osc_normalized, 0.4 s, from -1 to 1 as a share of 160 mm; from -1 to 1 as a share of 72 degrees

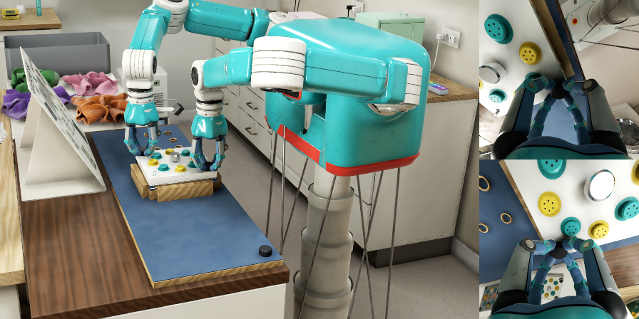R 492 -89 82, -1 0 -100, 93 38 -1, 16, tips 0 -15 121, 15 0 121, 0 14 122, -15 0 121. L 372 47 82, 0 0 -100, -96 -30 0, 18, tips 0 15 122, 16 0 122, 0 -16 122, -15 0 122. Base. Camera 847 1300 656, -37 -84 -39, -92 39 3

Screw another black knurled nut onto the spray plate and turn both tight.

[0.000, 0.000, 0.000, 0.000, 0.000, 0.000, 0.97, 0.000, 0.000, 0.000, 0.000, 0.000, 0.000, 0.000, 0.000, 0.000, 0.000, 0.000, 0.000, 0.000, 0.000, 0.000, 0.001, 0.003, 0.004, 0.96, 0.000, 0.000, 0.000, 0.000, 0.000, 0.000, 0.000, 0.006, -0.005, 0.000, 0.000, 0.000, 0.000, 0.000, 0.000]
